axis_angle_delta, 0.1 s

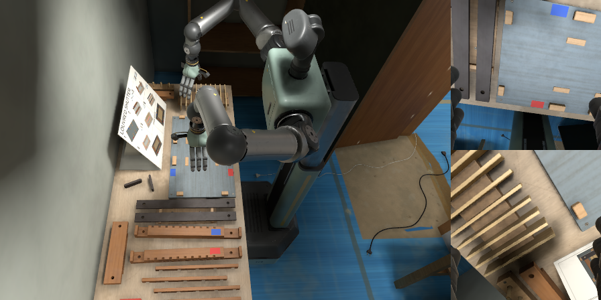R 420 -366 155, -1 0 -100, 50 87 0, 126, tips 0 -75 145, 23 74 147, 0 74 147, -23 74 147. L 398 119 255, 0 0 -100, 9 -100 0, 126, tips 0 73 145, 23 -71 147, 0 -71 147, -23 -71 147. Base. Camera 414 855 1289, -10 -58 -81, -99 5 9

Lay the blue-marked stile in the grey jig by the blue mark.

right position: 0.0 0.1 0.0
left position: 0.4 2.0 -0.9; rotation: 0.00 0.00 1.00 12.5; gripper: 10.9; thumb: 0.0 -1.1 0.0; index: 0.0 1.0 0.0; middle: 0.0 1.0 0.0; ring: 0.0 1.0 0.0
base: 0.0 0.0 0.0
